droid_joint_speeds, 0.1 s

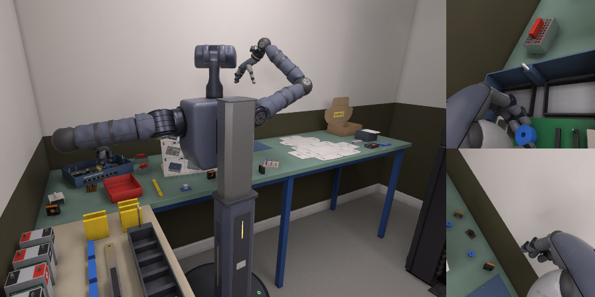R joints 13 109 36 101 123 -93 3, 357 -380 462, 0 0 -100, 91 42 0, 96, tips 15 -12 123, 21 106 124, 4 106 125, -13 107 122, -28 104 102. L joints 63 76 -75 94 102 -48 -33, 524 389 40, 0 1 -100, -75 67 1, 18, tips 15 -31 124, 24 -64 125, 6 -63 125, -10 -41 58, -21 -40 53. Torso joints 691. Base. Camera -876 536 547, 81 -51 -31, -53 -85 1

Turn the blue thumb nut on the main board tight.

[-0.01, 0.03, 0.01, -0.05, 0.03, -0.01, -0.02, 0.00, 0.000, 0.000, 0.000, 0.000, 0.000, 0.000, 0.000, 0.000, 0.000, 0.000, 0.000, 0.000, 0.000, 0.000, 0.000, 0.52, -0.41, -0.38, -0.80, 0.83, -1.07, -1.99, 0.97, 0.000, 0.000, 0.000, 0.000, 0.000, 0.000, 0.000, 0.000, 0.000, -0.010, -0.007, -0.014, -0.003, -0.008, -0.017, -0.015, 0.000, 0.000, 0.00]
